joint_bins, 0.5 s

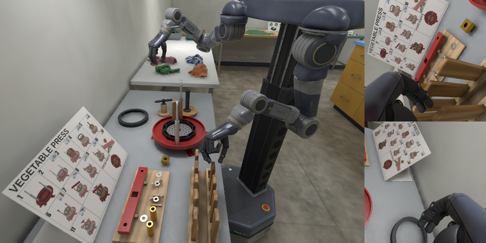R joints 93 69 -62 112 82 -86 -4, 397 -380 361, 0 0 -100, 97 26 0, 27, tips 15 26 125, 24 68 126, 6 68 125, -10 41 66, -21 39 60. L joints -27 -9 20 123 -4 -70 -32, 421 204 177, 24 40 -88, -85 52 1, 22, tips 15 -28 124, 23 -65 125, 6 -66 126, -10 -40 66, -21 -39 59. Torso joints 638. Base. Camera 755 598 666, -38 -74 -55, -89 45 1

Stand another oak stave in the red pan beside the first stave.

128 128 128 128 128 128 128 73 128 128 128 128 128 128 128 128 128 128 128 128 128 128 128 128 128 128 126 128 130 128 58 128 128 128 128 128 128 128 128 128 128 128 128 128 128 128 128 128 128 128
